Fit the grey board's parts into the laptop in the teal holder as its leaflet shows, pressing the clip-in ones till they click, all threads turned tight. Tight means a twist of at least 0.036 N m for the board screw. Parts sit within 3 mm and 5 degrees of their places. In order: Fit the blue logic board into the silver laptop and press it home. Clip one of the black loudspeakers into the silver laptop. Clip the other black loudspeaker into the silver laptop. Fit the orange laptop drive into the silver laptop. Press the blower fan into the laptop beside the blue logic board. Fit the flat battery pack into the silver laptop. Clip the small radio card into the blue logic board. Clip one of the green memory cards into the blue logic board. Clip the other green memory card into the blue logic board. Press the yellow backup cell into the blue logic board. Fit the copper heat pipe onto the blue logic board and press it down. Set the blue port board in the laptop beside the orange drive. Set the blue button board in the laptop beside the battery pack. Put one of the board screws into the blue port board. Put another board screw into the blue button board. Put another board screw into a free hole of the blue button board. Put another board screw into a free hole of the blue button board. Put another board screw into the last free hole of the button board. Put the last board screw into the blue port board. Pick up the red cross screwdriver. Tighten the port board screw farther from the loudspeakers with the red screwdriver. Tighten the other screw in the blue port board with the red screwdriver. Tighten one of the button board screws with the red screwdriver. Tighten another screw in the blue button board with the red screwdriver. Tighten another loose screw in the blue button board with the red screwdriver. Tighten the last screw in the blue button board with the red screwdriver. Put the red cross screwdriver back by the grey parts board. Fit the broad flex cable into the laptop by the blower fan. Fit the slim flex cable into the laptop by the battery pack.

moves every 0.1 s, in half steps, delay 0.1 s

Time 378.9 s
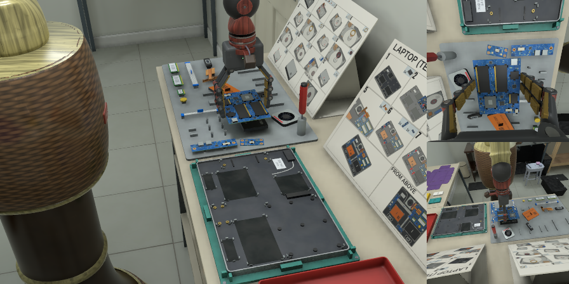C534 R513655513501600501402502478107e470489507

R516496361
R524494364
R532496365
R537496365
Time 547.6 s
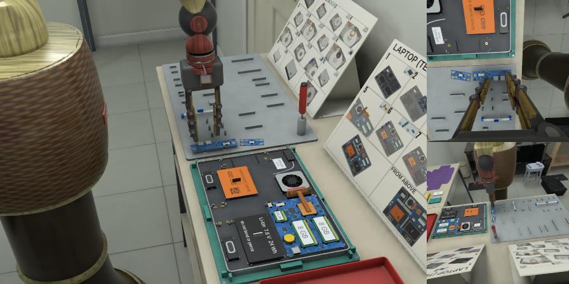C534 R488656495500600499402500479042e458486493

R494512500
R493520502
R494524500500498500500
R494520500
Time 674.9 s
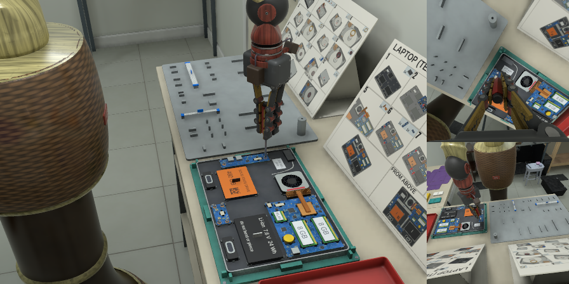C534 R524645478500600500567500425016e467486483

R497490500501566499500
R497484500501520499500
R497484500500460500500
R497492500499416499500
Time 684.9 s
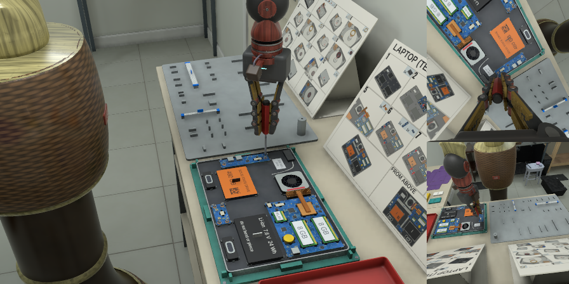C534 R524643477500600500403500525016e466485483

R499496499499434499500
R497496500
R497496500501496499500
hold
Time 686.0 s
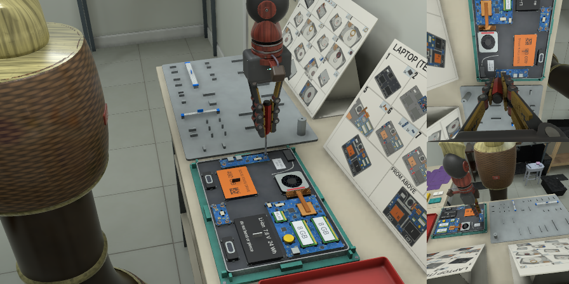C534 R524644477500600500403500477016e466485482

R499506501
R497506500
Re500518503
R499498499
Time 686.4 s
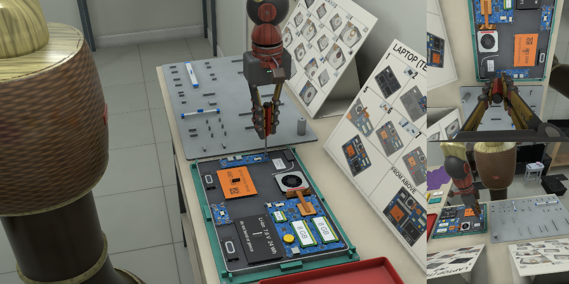C534 R524645477500600500403500477016e467486482

hold
hold
R499498504
R497498503
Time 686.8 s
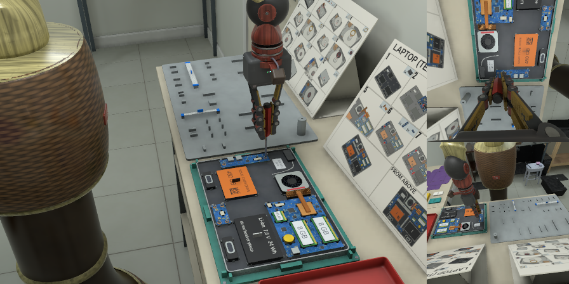C534 R524645477500600501403500477016e466487482

R494498500
R496498499
R497500500500506500500
R500500500500542503500
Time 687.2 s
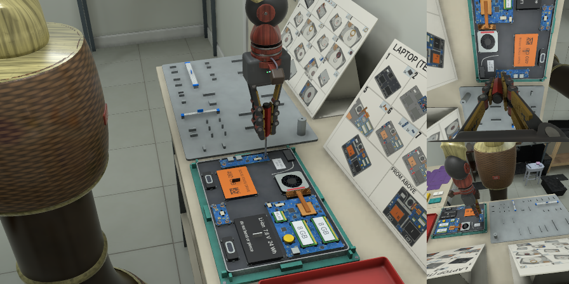C534 R524645477501600500403501477016e466487482

R497498500501584501500
R497498500500606500500
R497498500500608500500
R497498500501608501500
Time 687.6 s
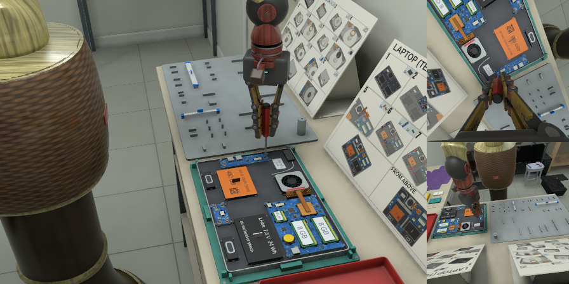C534 R524645478500600500406500534016e466487483

R497498500503610500500
R497498500501610499500
R497498500500610500500
R497498500501610501500
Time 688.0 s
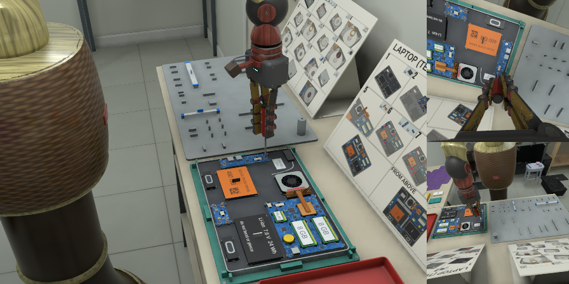C534 R523645478500600500458500591016e466487483

R497498500501610501500
R497498500501610499500
R497498500501606499500
R497498500501580499500
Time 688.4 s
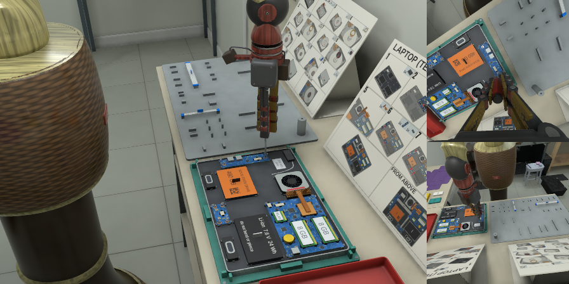C534 R523645478500600500534500594016e467487483

R499498501501554501500
R499498501500540500500
R499498501500538500500
R497498500501536499500
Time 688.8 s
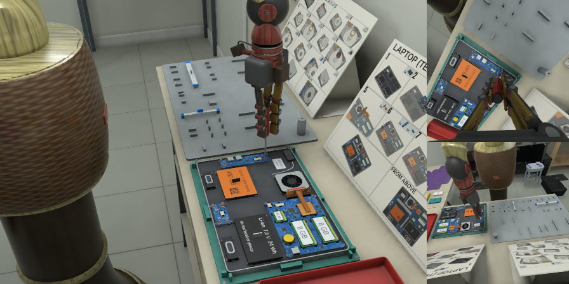C534 R524645478500600500568500574016e467487483

R497496500500490500500
hold
hold
hold
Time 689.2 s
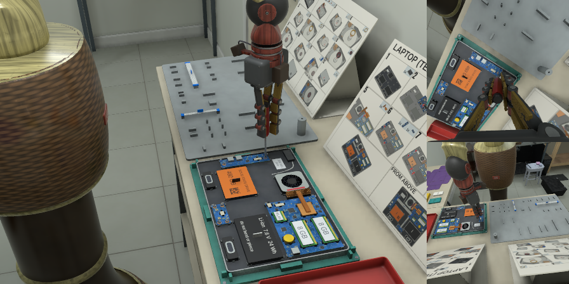C534 R524645478500600500567500574016e467487483

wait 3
R493486499500498500500
R489476497500492500500
R482474496500472500500
R473482494500448500500
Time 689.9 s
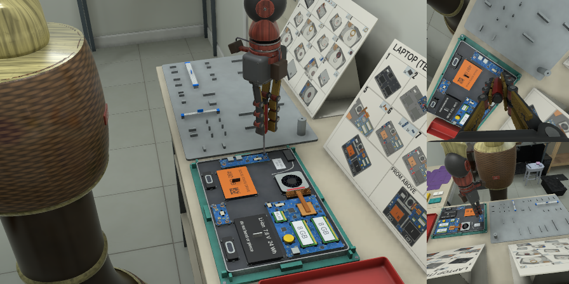C534 R522643478500600499564500577016e465485483

R469490492500428500500
R470492491500416500500
R470494494499410501500
R471494492499408501500
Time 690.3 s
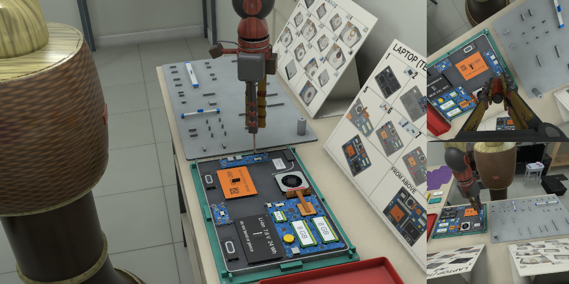C534 R516641476500600500516500599016e462482482

R470496494499408501500
R473496494500408500500
R473496494500408500500
R473496494500408500500
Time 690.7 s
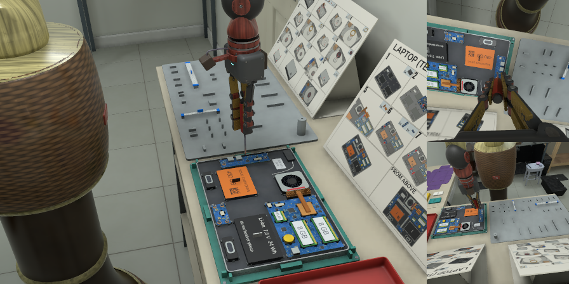C534 R511641475500600500452500588016e459480481

R473496494500408500500
R472498495500408500500
R470498494500412500500
R470498494499418499500
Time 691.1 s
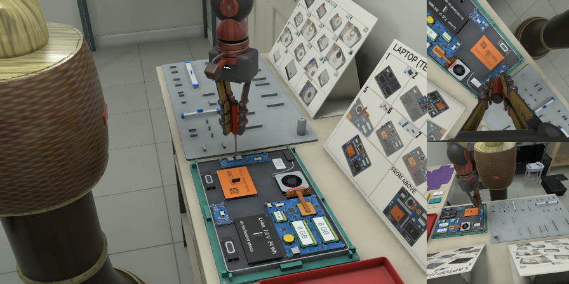C534 R506641474500600500408500540016e457478480

R473498494499432499500
R477500495500446500500
R482502496500460500500
R487504496500470500500
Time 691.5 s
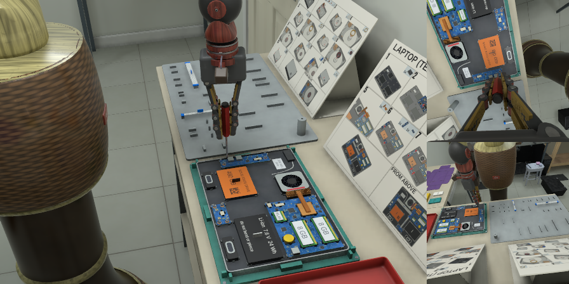C534 R501641473500600500400500495016e455477479

R491504497500482500500
R493504499500492500500
R496502499
R497500500
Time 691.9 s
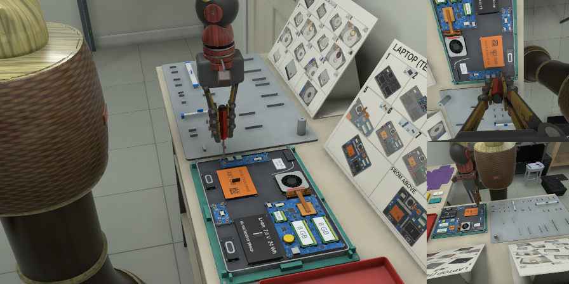C534 R499643472500600500401500484016e455478479

hold
R497498500500498500500
hold
R497496500500500500500
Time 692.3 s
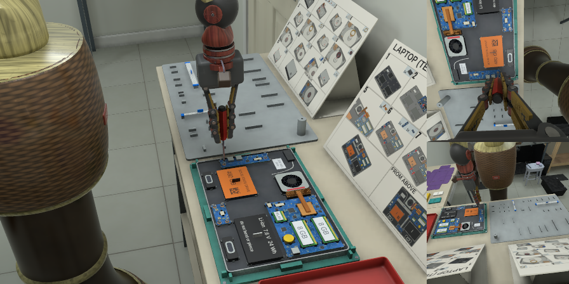C534 R499643472500600500401500483016e455478479

hold
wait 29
R499504501
R500508503
R499508501
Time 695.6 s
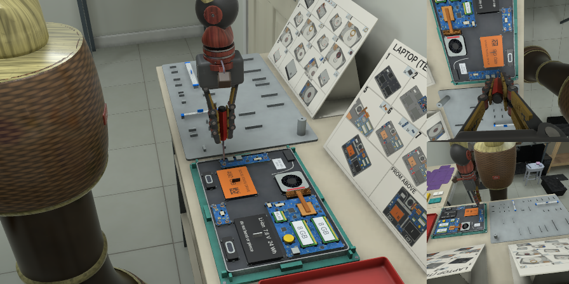C534 R499644472500600500401500483016e455478479

hold
R499498499
R500496497
R500498500
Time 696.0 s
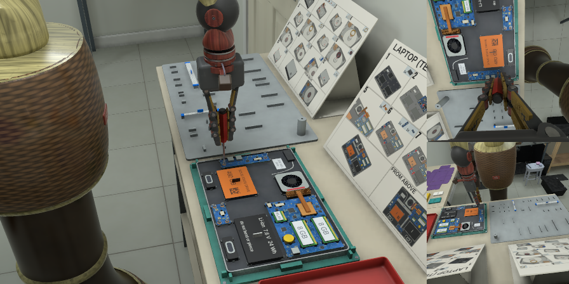C534 R499645472500600500401500483016e456479479

R500498503
R497498503
R494498500
R496498499
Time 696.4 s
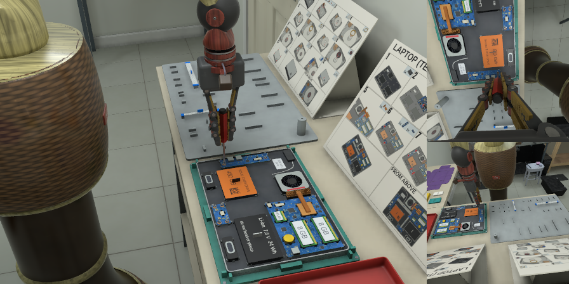C534 R499645473500600500401500483016e456479479

R499498499500508500500
R499498499500544500500
R497498500500582500500
R497498500500604500500
